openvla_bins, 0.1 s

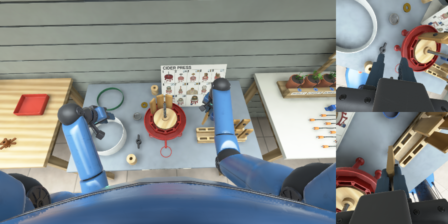R 227 -4 903, 0 48 88, 78 55 -30, 11. L -275 31 759, 20 10 97, 89 -43 -14, 30. Base. Camera 1029, 0 -48 -88

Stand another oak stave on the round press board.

124 126 127 128 121 115 0 128 128 128 128 128 128 80 128 128 128
